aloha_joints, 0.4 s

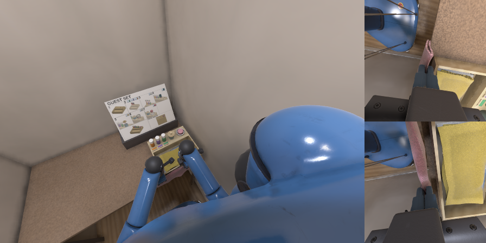R joints -5 -15 124 1 -110 -86, 334 -193 142, 0 1 -100, 100 1 0, 6. L joints -44 1 109 0 -110 135, 334 -29 141, 1 0 -100, 100 1 1, 4. Torso joints 810. Base. Camera 97 -37 911, 55 -31 -78, -49 -87 0
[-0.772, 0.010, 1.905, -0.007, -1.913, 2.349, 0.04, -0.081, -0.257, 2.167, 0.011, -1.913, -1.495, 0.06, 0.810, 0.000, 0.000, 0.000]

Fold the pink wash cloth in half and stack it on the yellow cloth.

[-0.875, 0.137, 1.737, -0.005, -1.873, 2.449, 0.02, 0.147, -0.244, 2.139, -0.002, -1.896, -1.718, 0.08, 0.810, 0.000, 0.000, 0.000]
